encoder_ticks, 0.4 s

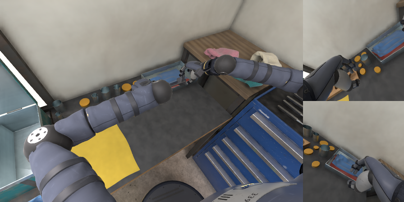R joints 76 49 -81 108 48 -60 57, 599 -159 160, 12 9 -99, 97 18 13, 25, tips 15 27 124, 24 67 126, 7 67 125, -10 40 66, -22 39 60. L joints 75 30 -82 114 33 -93 89, 550 71 161, 14 -2 -99, -98 -18 -13, 25, tips 15 -27 125, 24 -67 126, 6 -67 125, -10 -41 66, -22 -39 60. Torso joints 687. Base. Camera 170 213 665, 55 -26 -80, -33 -94 8
2915,2608,1126,3273,2590,1368,2696,25,15,27,124,24,67,126,7,67,125,-10,40,66,-22,39,60,2899,2394,1118,3342,2428,987,3061,25,15,-27,125,24,-67,126,6,-67,125,-10,-41,66,-22,-39,60,687,0,0,2048

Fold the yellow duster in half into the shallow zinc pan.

2915,2569,1129,3312,2578,1309,2756,25,15,27,124,24,68,125,6,67,126,-10,40,66,-21,39,60,2890,2460,1132,3409,2448,967,3059,26,15,-27,125,24,-68,125,6,-67,125,-10,-41,66,-21,-39,60,687,0,0,2048
